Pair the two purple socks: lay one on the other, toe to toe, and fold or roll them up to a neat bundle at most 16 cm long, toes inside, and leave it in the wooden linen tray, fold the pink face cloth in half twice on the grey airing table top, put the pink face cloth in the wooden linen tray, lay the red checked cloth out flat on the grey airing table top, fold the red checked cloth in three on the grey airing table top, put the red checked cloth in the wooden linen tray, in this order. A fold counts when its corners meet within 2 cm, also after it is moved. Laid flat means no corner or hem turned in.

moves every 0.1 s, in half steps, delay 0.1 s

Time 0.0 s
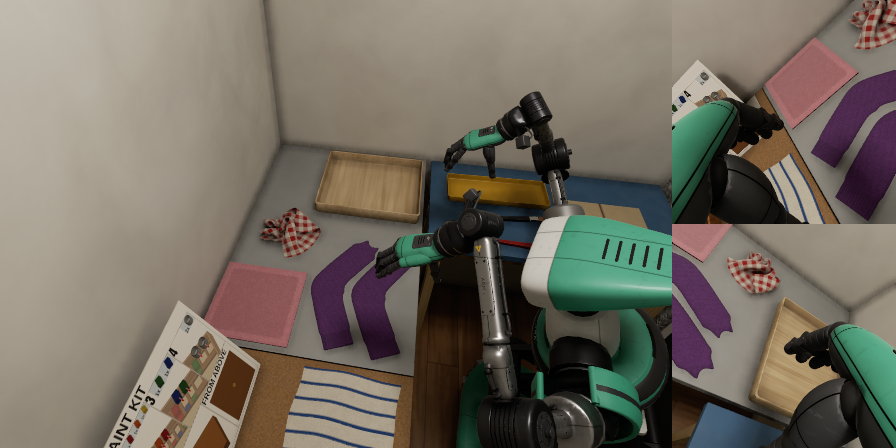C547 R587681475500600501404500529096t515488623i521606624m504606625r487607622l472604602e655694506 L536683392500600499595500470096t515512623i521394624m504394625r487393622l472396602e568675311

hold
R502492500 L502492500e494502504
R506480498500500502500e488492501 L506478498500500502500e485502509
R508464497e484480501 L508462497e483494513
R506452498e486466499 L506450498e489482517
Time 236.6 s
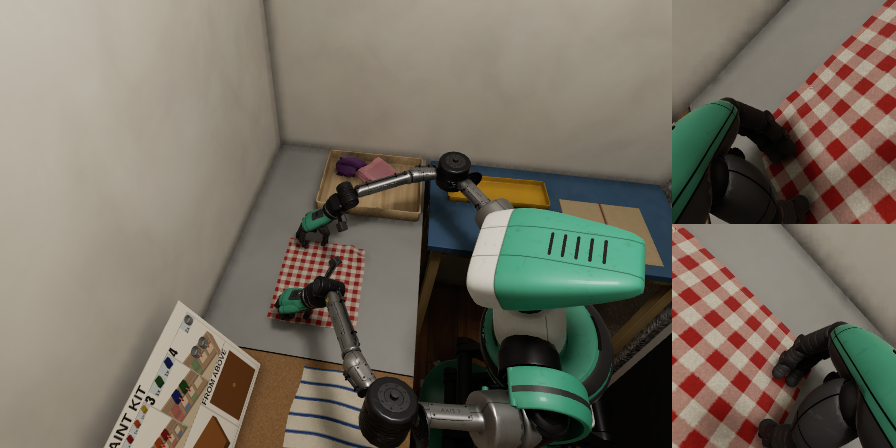C547 R479758477500600500400500497038t515520624i523573626m506574625r490540566l478539560e585706503 L469760413500600500594500465037t515479624i524427626m506427625r490460566l478461560e521697325

hold
L502498500
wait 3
R500502500 L500500500
R500506500 L500504500
R500508500 L500508500
R502508500 L500508500
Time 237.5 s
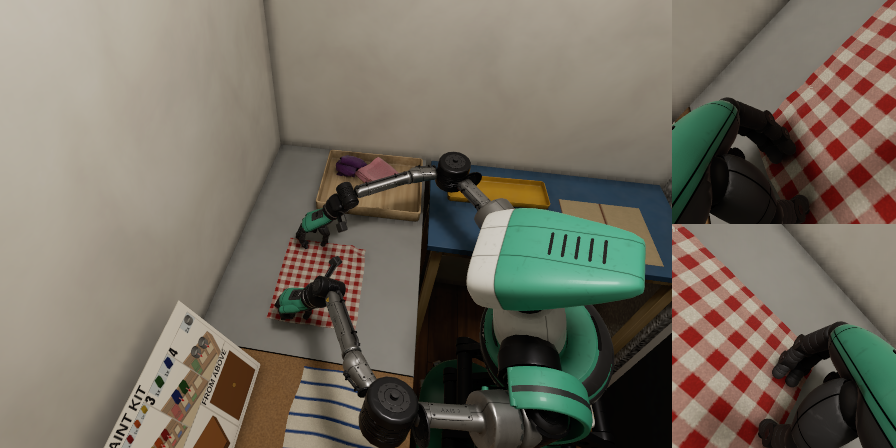C547 R479759477500600500400500497038t515520624i523573625m506573625r490540566l478539560e585706503 L469760413500600500594500465037t515479624i524427626m506427625r490460566l478461560e521697325

R502510500t500505500i500495500m500496500 L502510500t500494500i500505500m500505500
R504510500 L504510498
R506512502i500495500m500496500 L504512498i500506500m500505500
R506512502t501504500i500494500m500496500 L504512498t501495500i500506500m500505500
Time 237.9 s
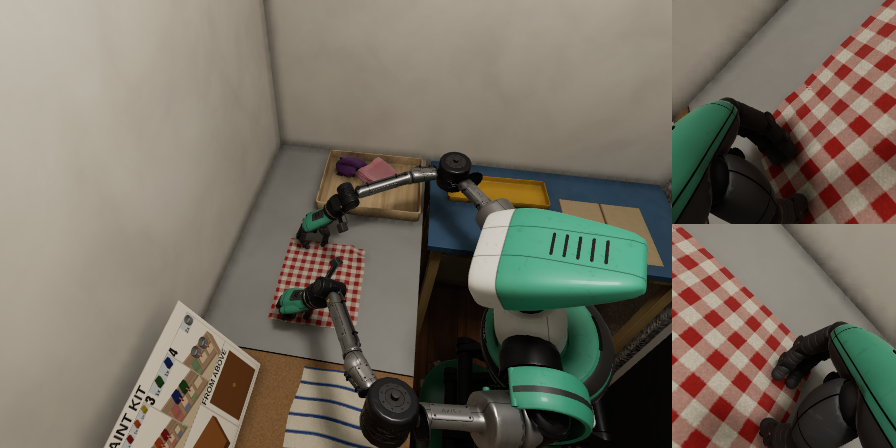C547 R480759477500600500400499497033t514523624i523570626m506571625r490540566l478539560e585706503 L470761413500600500594500465031t514477624i524430626m506430625r490460566l478461560e521697324

R506512502t501504500m500496500 L504510496t501495500i500506500m500505500
R506512502i500494499m500496500 L504510496t501496500i500506500m500505500
R508512501t501503500i500494499m500496500 L504510496t501496500i500506500m500505500
R508512501t501503500i500495500m500496500 L504510498t501496500i500506500m500505500
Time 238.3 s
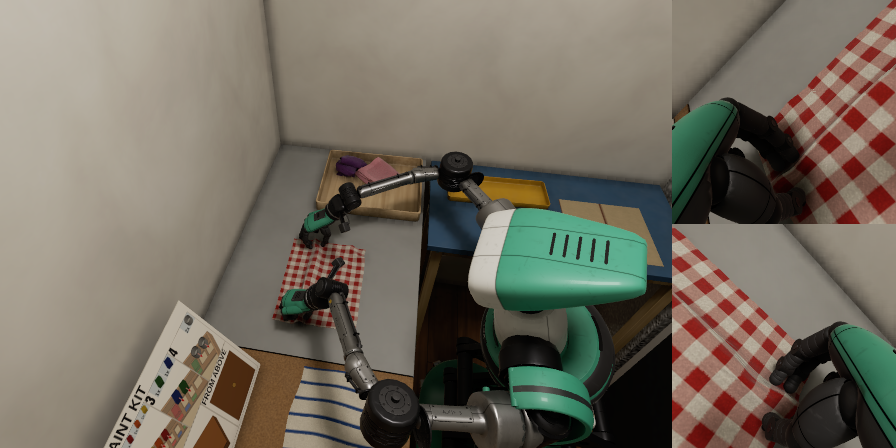C547 R481759477499600500400499497023t514527624i524565625m506566625r490540566l478539560e586706503 L471761413500600501594500465020t514472624i524437626m506436625r490460566l478461560e521697324

R506510504t501502500i500496500m500496500 L504510498t501496500i500507499m500505500
R506510504t501502501i500496501m500496501 L504510496t501496500i500507499m500505500
R508510503t501502501i500495500m500496501 L506510496t500496500i499507500m500505500
R508510503500500498500t500503501i500495500m500495500 L506510496t500496500m500505500
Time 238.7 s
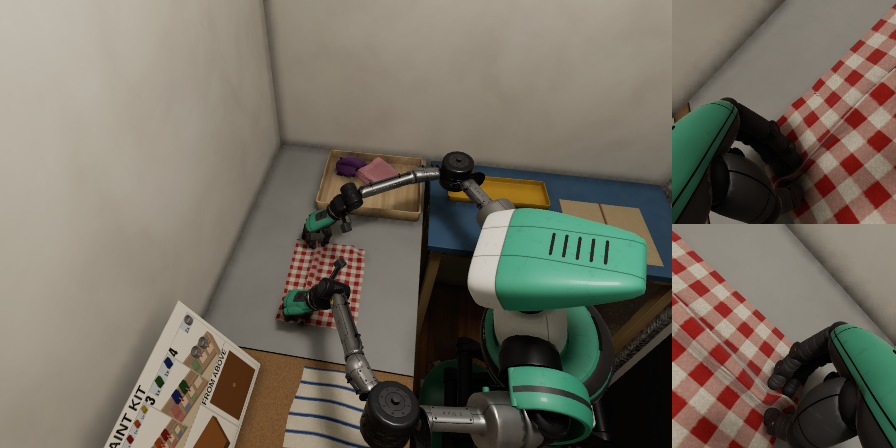C547 R482759477499600500400499497014t515531624i524560626m506561625r490540566l478539560e587706504 L472761412500600501594501465009t515467624i524443625m506442625r490460566l478461560e521697323

R508512503t500504500i500493500m500494500 L506510496t500496500i499506499m500505500
R508512503t500504500i500494500m500495500 L506512496498500498500t500496500i500508498m500505500
R508512503t500505500i500492499m500495500 Lt500495500m500506500
Rt500505500i499492498m500494500 Lt500497500i499505499m500501500
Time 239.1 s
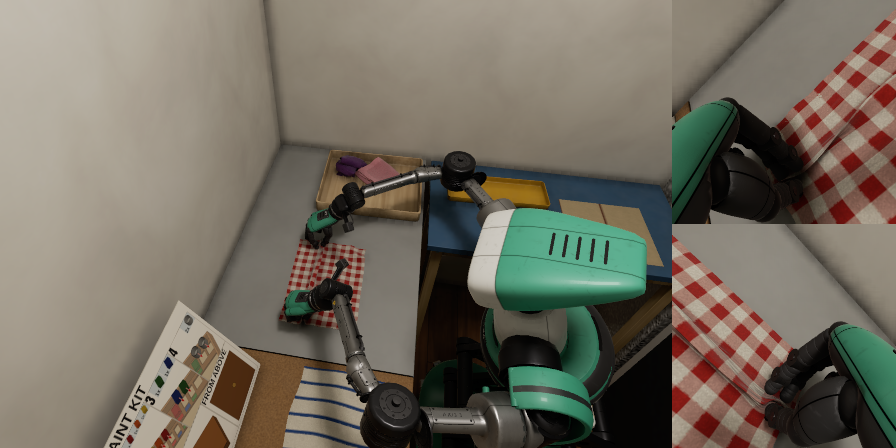C547 R483759477499600500400499497004t515535624i524555627m507555626r490540566l478539560e589706504 L474760412499600501594501465002t515465625i525448626m507447626r490460566l478461560e521697322

Rt500505500i499496499m500494500 L502512498t501484495i496508497m499508496r500500499l501500499
Rt500507498i498494498m499496498 Lt503470488i494514494m498514492r500500497l501500497
Rt502522492i496489495m498490494r500500498l501500498 Lt505462481i493518491m498519489
Rt504534485i494483492m498484491r500500497 Lt506463482i495519491r500500497
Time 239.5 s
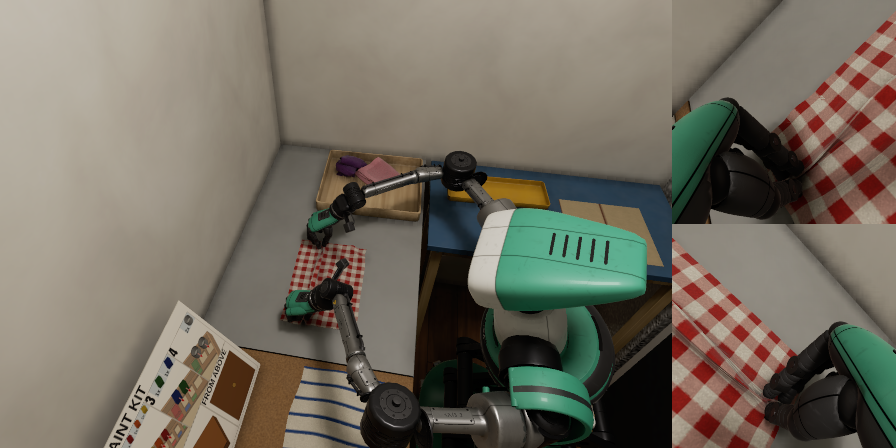C547 R484758477499600500400499497000t515536626i524550626m507552626r490540566l478539560e589706504 L474760412500600501594501465000t513464625i522450625m507448626r490460565l479461559e521697322

Rt505537482i493481491m498482490l501500497 Lr500500497l501500497
Rr500500497 Li494518491
R502504502r500500497l500500497 L502502498r500500497
R510486499t504537481r500500497 L510484499r500499497l500500498
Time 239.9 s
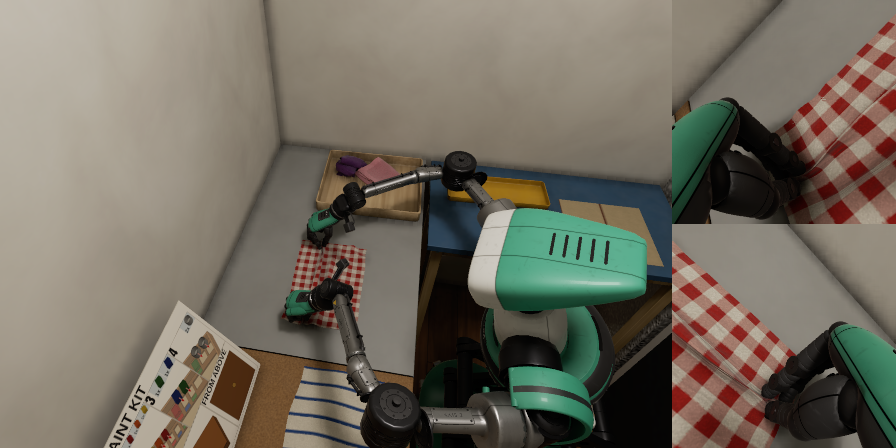C547 R484758477499600500400499497000t516537625i526549625m507552626r490540563l479539557e589706504 L474760412500600501594501465000t513463625i525451625m506449626r490460561l479461555e521697322

R514466495r500500497l500500498 L514466499l500500498
R516450493r500500497l500501498 L518452501r500499498l500499498
R514458495l500501498 L516458499r500499498
R508480497r500501498l500501498 L508480499l500499499
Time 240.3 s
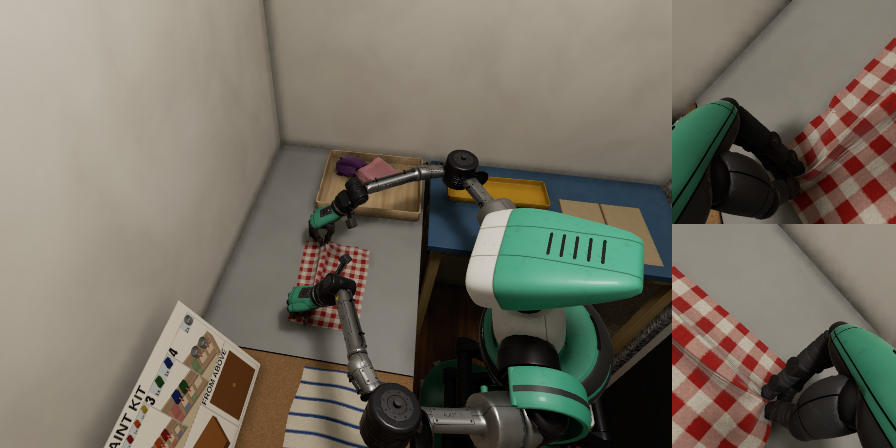C547 R486752476500600500400500497000t516537625i526548625m508552626r491540559l479540554e591705505 L476754412500600500594500465000t512463625i524451625m506448626r490460558l479460553e522694321

Rt504538481i492483492m497481489l500501498 Lr500499499l500499499
Rr499501498 Lr500499499
Rr499501499 Ll500499499
Rl500501499 Lr499499499
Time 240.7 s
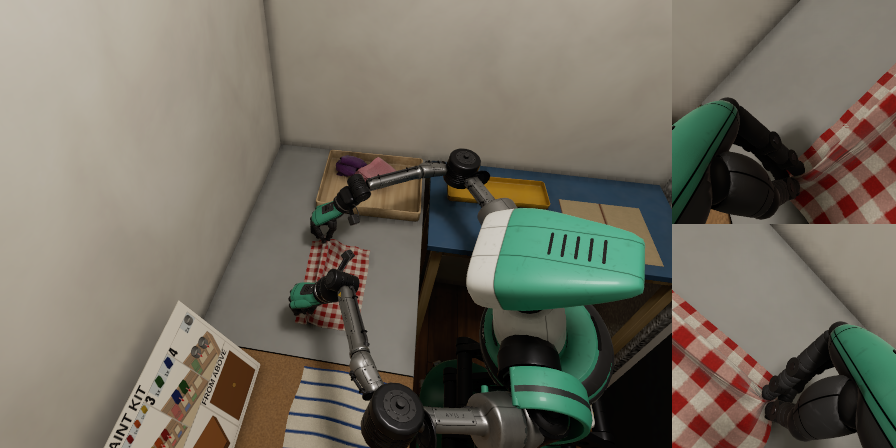C547 R487750476500600500400500497000t515537625i525548625m506552626r490541557l478541552e592705505 L477752412500600500594500465000t512463625i524451625m506448626r490458557l478459552e522693320

Rr500502499 Lr499499499
R510492497 L510492497
R525476490500500502500 L528478494500500502500r500499500e507480487
R541462485500500506500 L543464489500500506500e511472479
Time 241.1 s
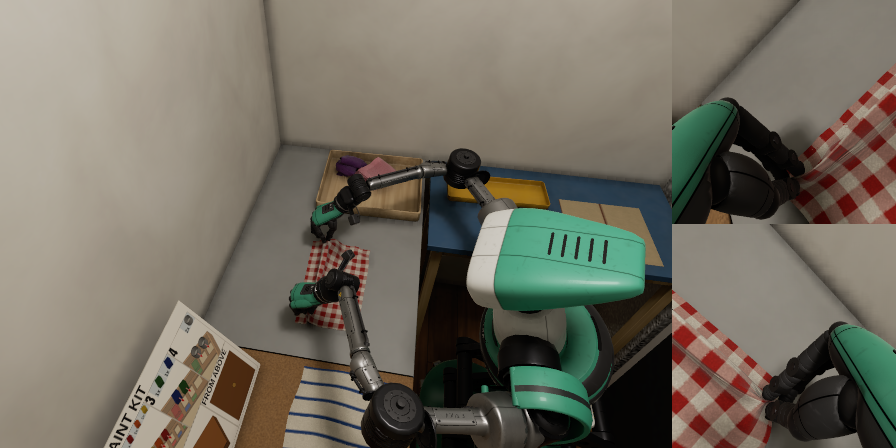C547 R488749475500600500400500497000t515537625i525548625m506552626r490543556l478542551e592705505 L478751411500600500594500465000t512463625i524451625m506448626r490457556l478458551e522693320

R553458484501500508500 L553460486503500508500e512472473
R559474484501500508500 L559476486503500508500e510480475
R561490484501500510500 L561494488501500508500
R563512485501500510500 L563514487501500510500
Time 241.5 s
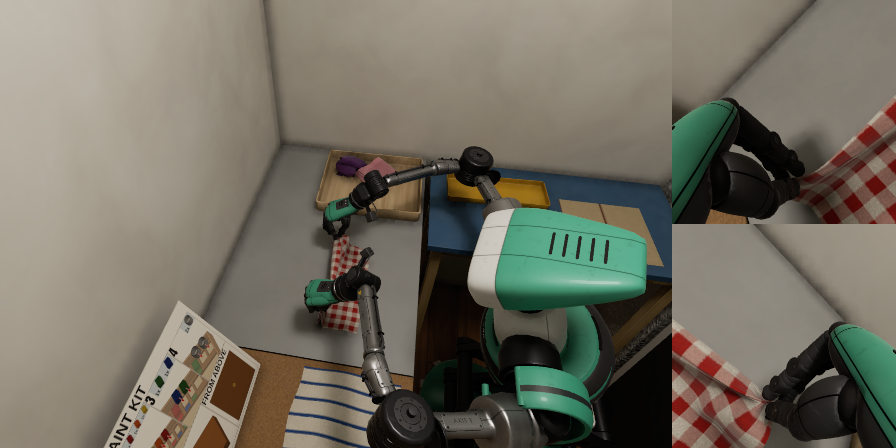C547 R498742472494600501400494497000t515537625i525548625m506552626r490543556l478542551e603704508 L489744409495600502594506465000t512463625i524451625m506448626r490457556l478458551e524687315

R559528490503500512500 L559528488501500512500
R552534492503500512500 L551534490501500512500
R540534493501500510500 L540532493503500510500
R526524494500498506500 L526524496503500508500e498502502
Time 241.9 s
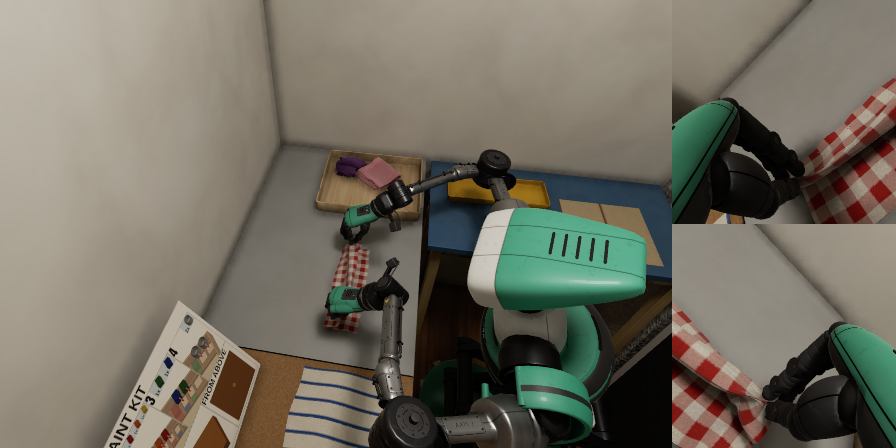C547 R511747470485599502401485497000t515537625i525548625m506552626r490543556l478542551e618709509 L501749407486599503593514466000t512463625i524451625m506448626r490457556l478458551e525687312

R512510497
L502502500
hold
R500500500
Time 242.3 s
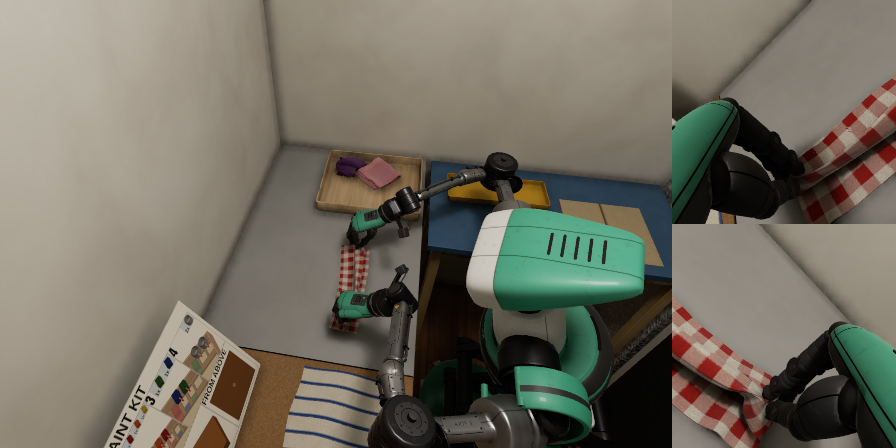C547 R514750469482598503402482496000t515537625i525548625m506552626r490543556l478542551e622711509 L504752406482598504592518466000t512463625i524451625m506448626r490457556l478458551e525688313

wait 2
L500502500
hold
L500502500
hold
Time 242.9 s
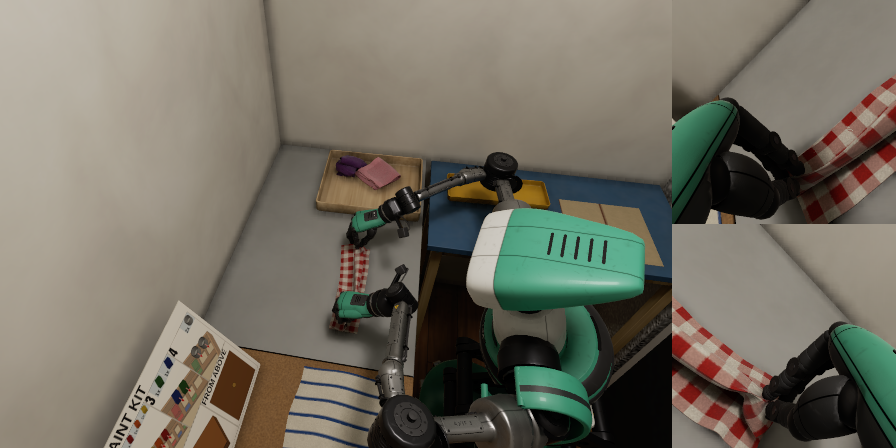C547 R514750469482598502402483496000t515537625i525548625m506552626r490543556l478542551e622711509 L504752406483598504592518466000t512463625i524451625m506448626r490457556l478458551e525688313

hold
L506506498
R502502500 L514512495498498500500
R508510497 L518514495
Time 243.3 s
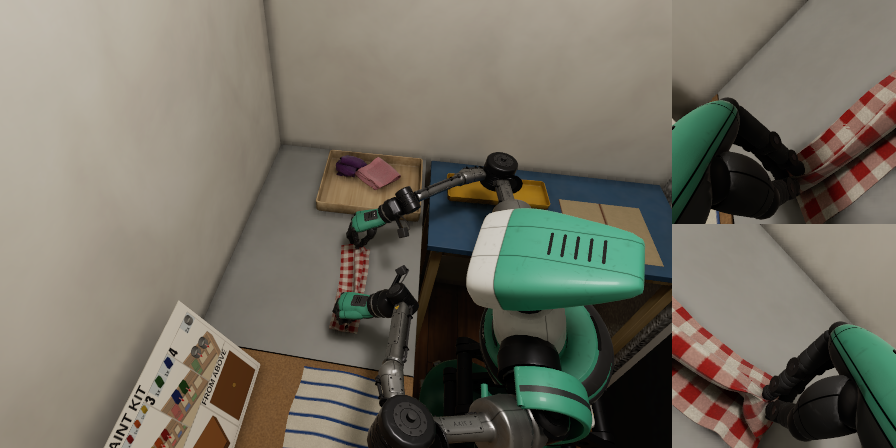C547 R514750469482598502402483496000t515537625i525548625m506552626r490543556l478542551e622710509 L505753406483598504592518466000t512463625i524451625m506448626r490457556l478458551e524688313

R516520499500498502500 L520516495500498500500
R520524499 L518514495500498500500
R520520497500498500500 L516512497t507465483
R514512497t503528487i496490495m499488492r500499502l500499501 L514506497t505474489i497511495m499511493r500501502l500501501
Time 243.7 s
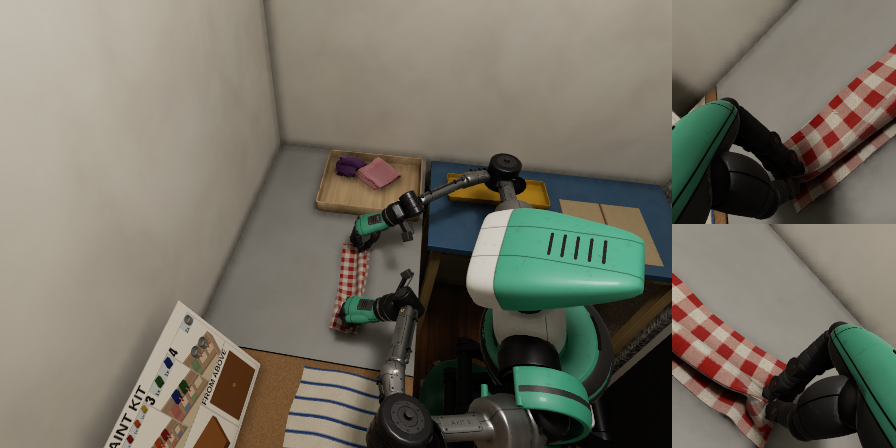C547 R517754469482598502402482496000t515537625i525548625m506552626r490543556l478542551e625711508 L509756405482598503593518467000t512463625i524451625m506448626r490457556l478458551e524689314

R510502497500498500500t501509496i499504500m500501497r500499504l501498505 L510502497t504492496i499497499m500498497r500501504l501501503
R510498499t500495499i499512500m500510499r500497507l501497506 L508498497t503505499i500487500m501489499r500502508l501503506
R510496499t500492500i500514501m500511500r500498508l501498507 L510496497t501510500i499485500m502487500r500501505l501502507
R510496497t500490500i499513499m500511500r500499505l500499504 L510496499t501512502i499487500m502488502
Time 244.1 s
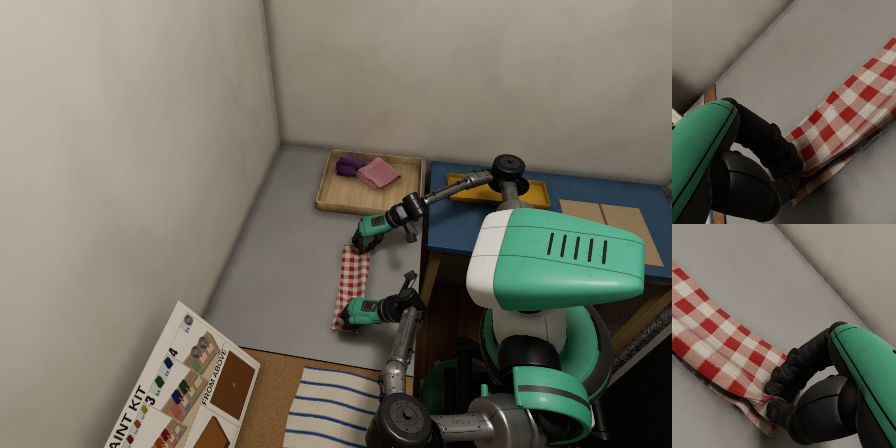C547 R519755468482598502402482494005t515537624i524556625m506558625r490541561l479539556e628712508 L511757404482598503593518467004t515462623i524444625m505443624r490459562l479461555e524690314

R508496497t500495500i500506499m500504500r500500502 L510496499t500506501i500495500m501496501r500500502
R508498499t500499500i499501500r500500501l500500501 L510498499t500501500r500500502l500500501e502492506
R508494499t500497500i500502500m500502500r500500501 L508494499t500502500i500498500m500498500r500500502
R500476496t500496500i500503500m500503500 L500476502t500504500i500497500m500497500
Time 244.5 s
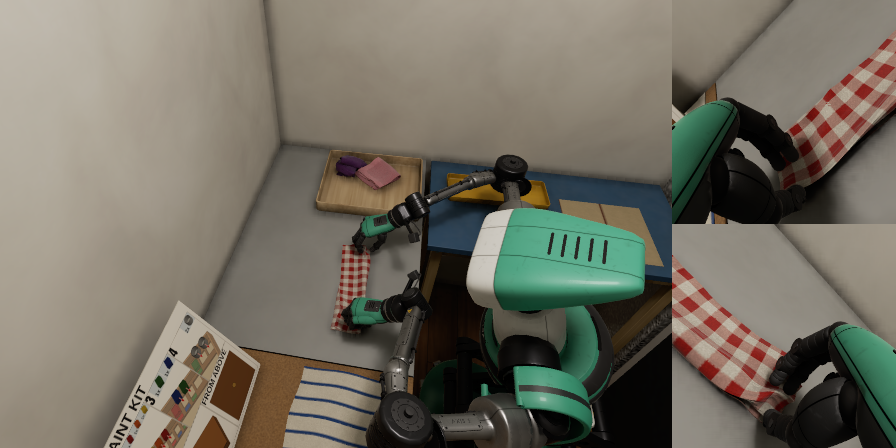C547 R521754468482598502402482495020t515529624i524565625m506564625r490540565l478539559e630712507 L513756404482598503593518467019t515470624i524436625m507436625r490459564l479461559e524689315

R488458495t500497500 L488458507t500503500r500501501
R467450492500502494500t500494500i500506500m500506500 L471450516500498494500t500507500i500494500m500494500
R451454489499504486500 L458452523497496488500
R443472486497506482500 L446472530497496482500e497496518
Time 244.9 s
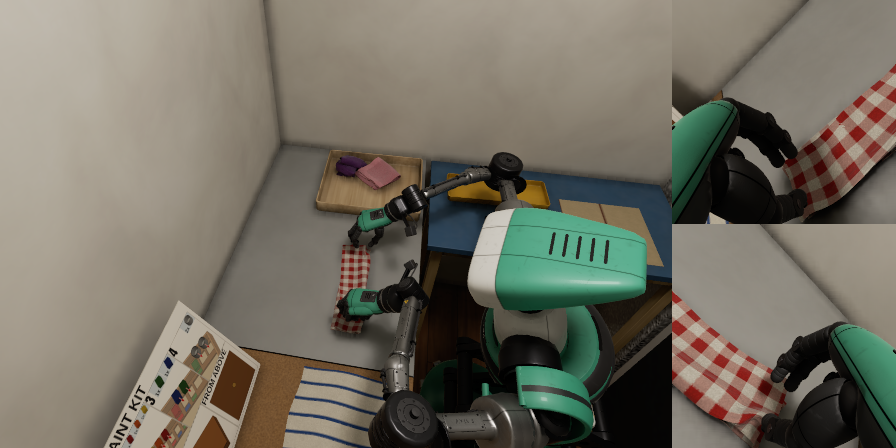C547 R517746467485599502401485495030t515524624i524570625m506570625r490540566l478539559e625710508 L509747407485599502594515468030t515476624i524430625m507430625r490460566l478461559e525686314

R441492486497508480500 L442492532497496480500e494502527
R449502490497508482500e417476494 L450500530499496482500e494508528
R459502491499506486500 L462502523499498484500
R478496496499504492500 L479500512
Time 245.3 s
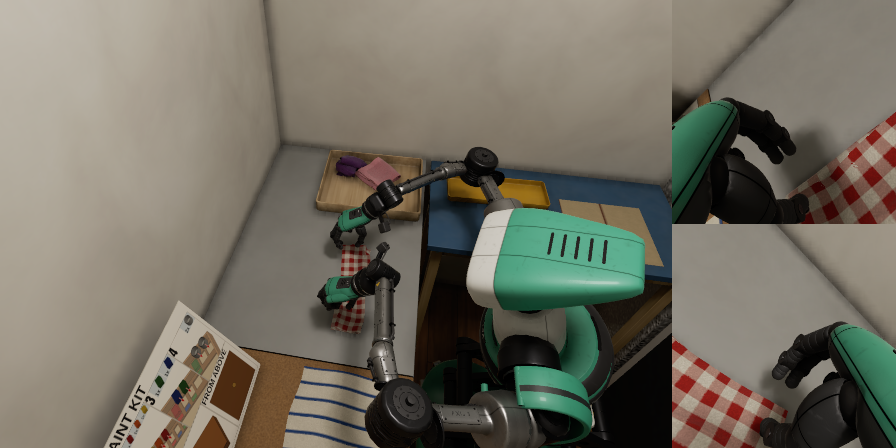C547 R506744464499600500400499501035t515522624i524572625m506572625r490540566l478539559e605705508 L498746413499600500596501471036t515479624i524428625m507428625r490460566l478461559e524686320

L494498502
hold
R502500500
L500500500
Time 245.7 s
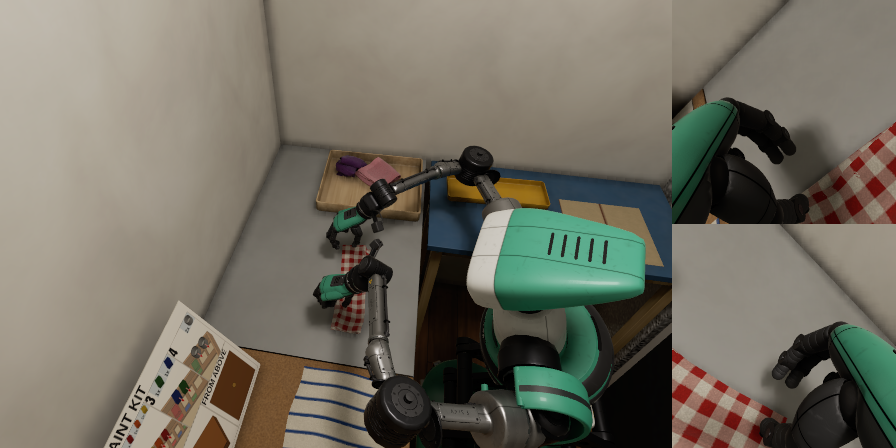C547 R504744464502600500400502502035t515522624i524572625m506572625r490540566l478539559e601704507 L496746414501600499596499471036t515479624i524428625m507428625r490460566l478461559e523687321

hold
hold
R500500500
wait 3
R500520500 L504522500
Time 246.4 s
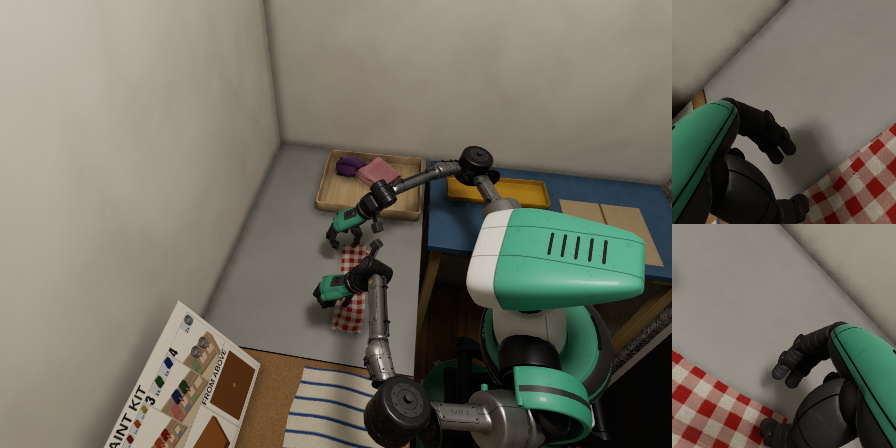C547 R504744464502600500400502502035t515522624i524572625m506572625r490540566l478539559e601704507 L496746414501600499596499471036t515479624i524428625m507428625r490460566l478461559e523687321

R500540500500498500500 L508544497500498498500
R500550500 L508552497
R500548500 L506546500
R500540500 L504540500e497512508
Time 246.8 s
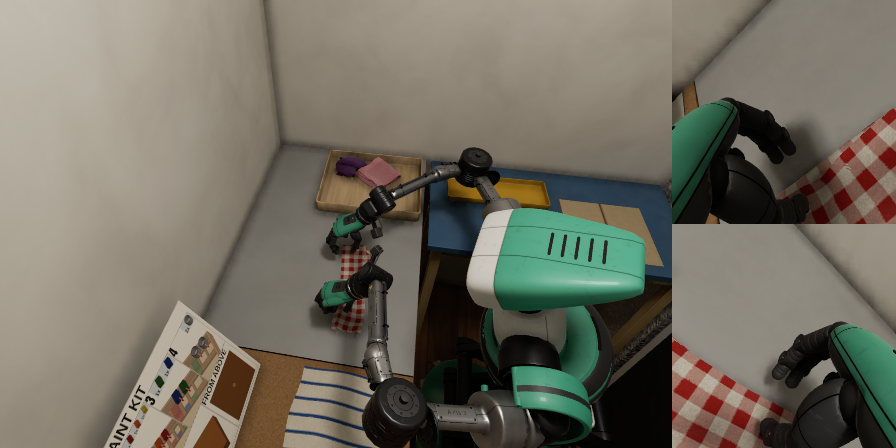C547 R504751464502600500400502501035t515522624i524572625m506572625r490540566l478539559e601706508 L498753413502600499596498471036t515479624i524428625m507428625r490460566l478461559e522691322

R502528500 L502530498
R502514500 L502514500
hold
R500500500
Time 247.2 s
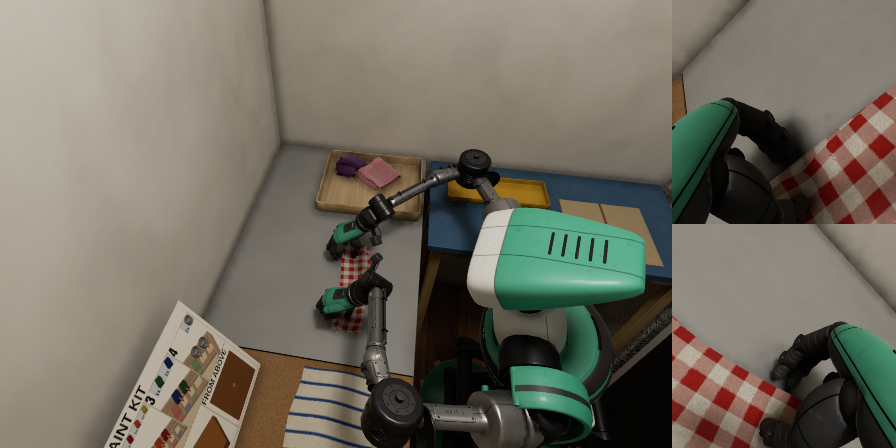C547 R504758464502600500400502501035t515522624i524572625m506572625r490540566l478539559e601707508 L498760413502600499596498472036t515479624i524428625m507428625r490460566l478461559e522693322

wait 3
R500498500
R500496500 L500498500
hold
hold
